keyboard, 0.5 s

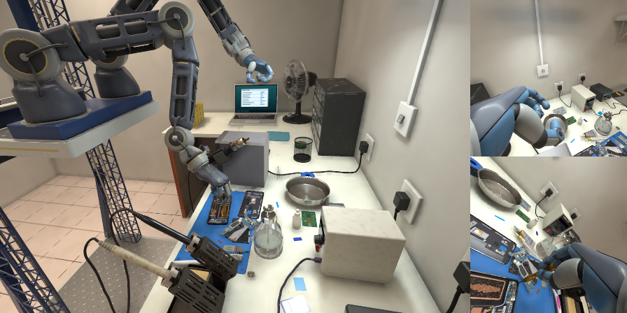R -63 416 549, 10 99 -8, 82 -13 -55, 0, tips 15 36 103, 20 46 105, 3 48 105, -9 32 49. L 71 127 787, -14 71 -69, -98 0 20, 14, tips 14 -21 91, 14 -58 92, 5 -36 62, -9 -34 55. Camera 516, -3 45 89, 100 6 0

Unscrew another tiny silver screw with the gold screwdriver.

R> a1 q53 L> s1
